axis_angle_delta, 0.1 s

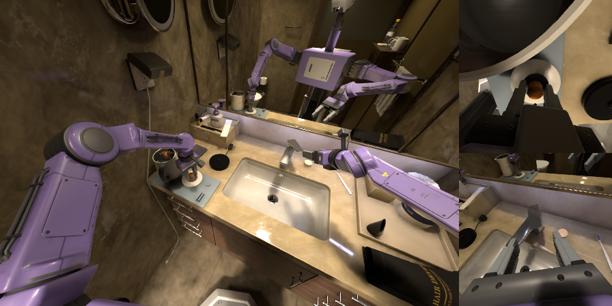R 649 -288 1028, 80 19 -57, 23 -97 0, 65. L 596 262 866, 0 0 -100, 81 -58 0, 36. Base. Head 7 43. Camera 133 10 1473, 73 9 -68, 12 -99 0

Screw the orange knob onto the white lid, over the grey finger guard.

right position: 0.0 0.0 0.0
left position: 0.0 0.0 0.1; rotation: 0.00 0.00 1.00 35.0
head: -0.1 0.0
